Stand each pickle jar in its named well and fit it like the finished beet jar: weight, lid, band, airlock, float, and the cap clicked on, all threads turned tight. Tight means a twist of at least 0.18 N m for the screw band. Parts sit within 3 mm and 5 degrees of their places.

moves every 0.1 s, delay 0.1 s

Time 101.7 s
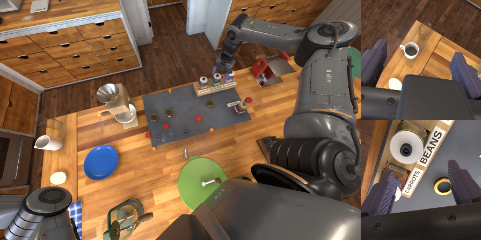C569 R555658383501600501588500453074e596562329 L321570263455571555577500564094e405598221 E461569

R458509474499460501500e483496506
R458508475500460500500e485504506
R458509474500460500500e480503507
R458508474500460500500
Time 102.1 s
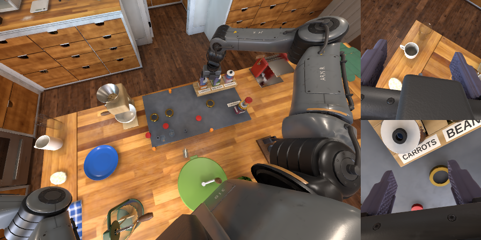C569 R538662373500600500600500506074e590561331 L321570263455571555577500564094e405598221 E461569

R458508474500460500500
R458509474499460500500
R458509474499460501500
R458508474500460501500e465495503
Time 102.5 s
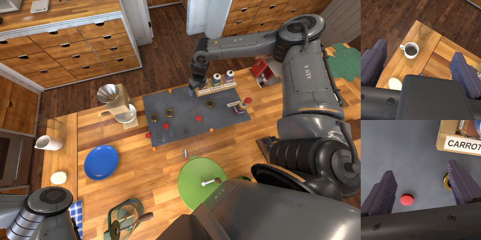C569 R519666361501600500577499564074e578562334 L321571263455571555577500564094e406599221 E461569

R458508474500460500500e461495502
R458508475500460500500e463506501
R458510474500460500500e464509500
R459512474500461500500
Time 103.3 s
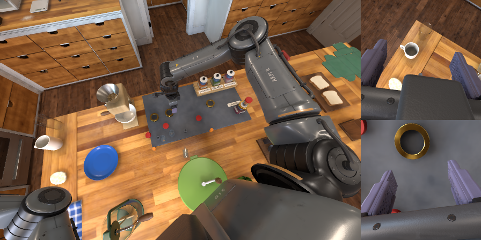C569 R483675338501600500467500594074e543563333 L321570263455570555577500564094e405598221 E461569

R494510496500493500500
R498504499500498500500
hold
hold
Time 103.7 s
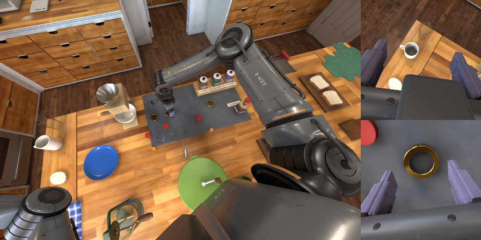C569 R478680335500600500452500588074e537566332 L321569263455571555577500564094e405598221 E461569

hold
hold
R500505500
R500511500
R500518500
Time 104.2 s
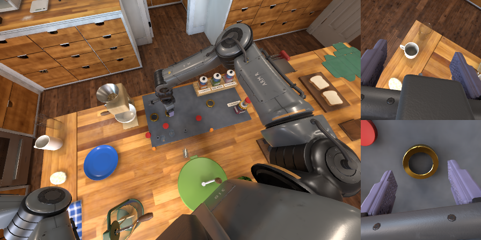C569 R478680336500600500453500588074e537566332 L321569263455570555577500564094e405598221 E461569

R500522500
R500520500
R501514500
R500507500
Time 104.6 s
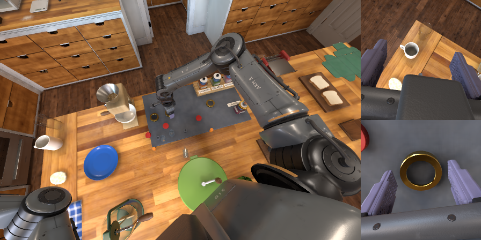C569 R478689336500600500453500588074e535572331 L321569263455571555577500564094e405598221 E461569

hold
hold
R500499500500500500479
hold
R500500500
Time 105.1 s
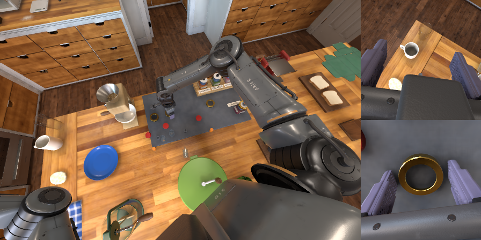C569 R478691336500600500453500588074e535573331 L321569263455571555577500564094e405598221 E461569

hold
hold
hold
R500499500500500500494
R500494500
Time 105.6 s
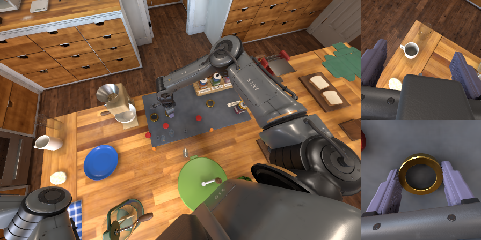C569 R478691336500600500453500588058e535573331 L321569263455571555577500564094e405598221 E461569

R502487501
R507477506500499500500
R514470513500498500500
R523471521500498500500
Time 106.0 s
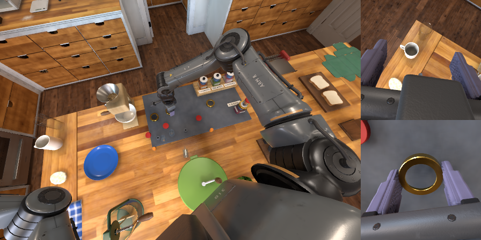C569 R480683337500600500452500587058e538569332 L321569263455571555577500564094e405598221 E461569

R530476526500497500500e536489508
R534482529499496500500e538495507
R535485531500496499500e532493504
R534486531500496499500e529493502
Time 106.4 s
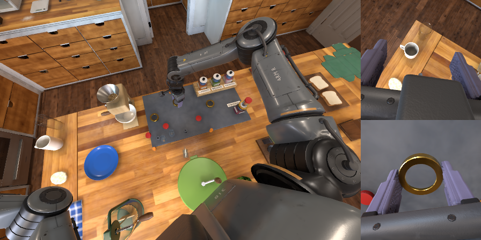C569 R496673351500600500447500585058e556563335 L321571263455570555577500564094e406599221 E461569

R534486530500496500500e531499501
R535486531500497500500e530498500
R536487531500497500500e527496499
R534486531500496500500e522494498
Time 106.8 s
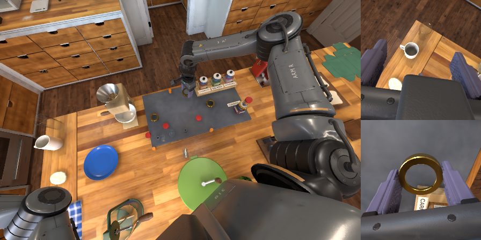C569 R509667363500600500443500582058e566561336 L321570263455571555577500564094e405598221 E461569

R534486531500496500500e517493498
R535486531500496499500
R534486531501496500500
R533489529500497500500
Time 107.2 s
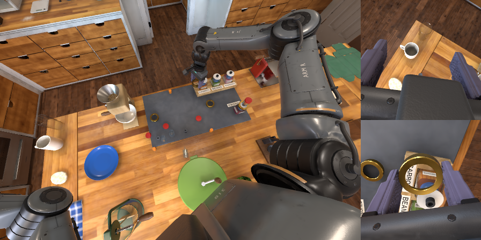C569 R525661377500600500437500578058e575559335 L321571263455571555577500564094e406598221 E461569

R530493526500497499500
R520498519
R511503510500499500500
R505503504
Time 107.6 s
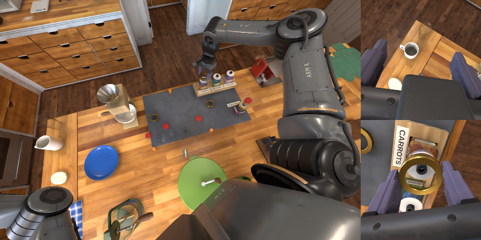C569 R536659387500600500435500576058e578559334 L321571263455570555577500564094e406599221 E461569

R501501501
R500500500501500500500
hold
hold
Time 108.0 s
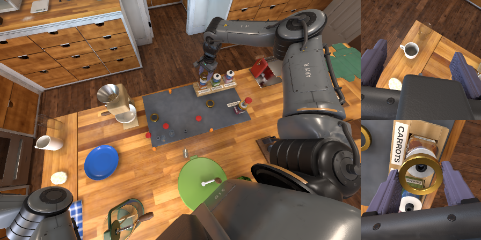C569 R537660387500600500434500575058e578559334 L321571263455570555577500564094e406598221 E461569

R499506500
R499513500
R500516500
R500516500
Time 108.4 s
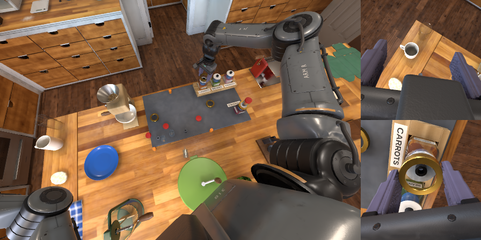C569 R537664387500600500434500575058e578561334 L321571263455571555577500564094e406599221 E461569

R500513500
R499510500500501500500
R499505500500509500500
R500503500500520500500
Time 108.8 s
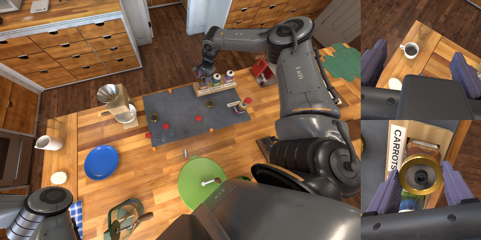C569 R536668387500600500439500579058e576564335 L321571263455571555577500564094e406599221 E461569

R500503500500530500500
R500503500500538500500
R500503500500545500500
R500503500501549500500
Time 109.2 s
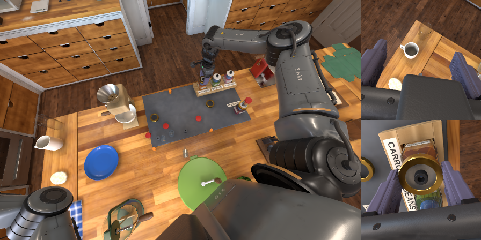C569 R536668387500600500481500598058e577566335 L321571263455571555577500564094e406599221 E461569

R500503500501552500500
R500503500500553501500
R500503500500552501500
R500503500500552500500e501504499
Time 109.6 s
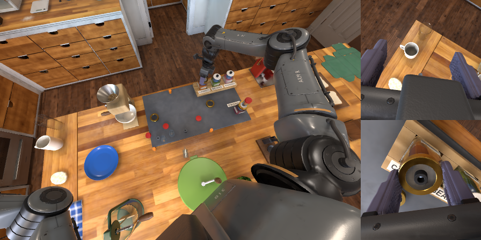C569 R537668387500600500556500583058e578570334 L321571263455571555577500564094e406599221 E461569

R500502500500552500500
R500502500500552500500
R500502500500553500500
R500502500500553500500
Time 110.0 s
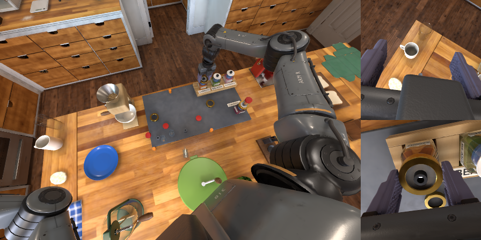C569 R536668387500600500598500519057e579571334 L321570263455570555577500564094e405598221 E461569

R500502500500552500500
R500502500500552500500
R500502500500552500500
R500502500500552500500e499504501
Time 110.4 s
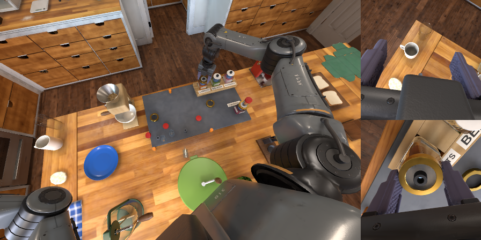C569 R537668387500600500582500443057e580575334 L321570263455570555577500564094e405598221 E461569

R500502500500553500500e499500501
R500502500500552500500
R500502500500552500500e500500499
R500502500500553500500
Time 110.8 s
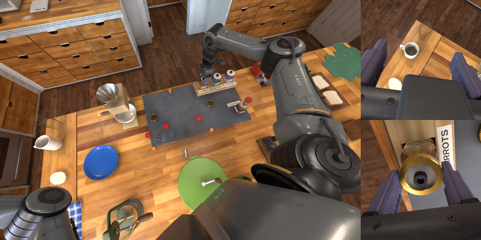C569 R536668387500600500517500401057e580576334 L321569263455571555577500564094e405598221 E461569

R500502500500552500500e500501500
R500502500500552500500e500499500
R500502500500552500500
R500502500500552500500e500500500
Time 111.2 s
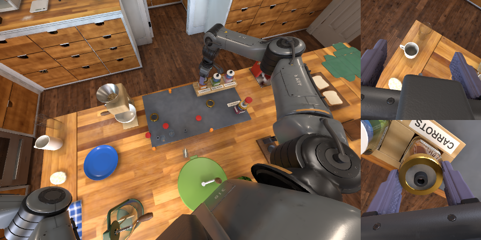C569 R536668387500600500441500419057e580576334 L321570263455571555577500564094e405598221 E461569

R500501500500552500500
R500501500500551500500e500502500
R500501500500547500500e499498501
R500501500500541500500
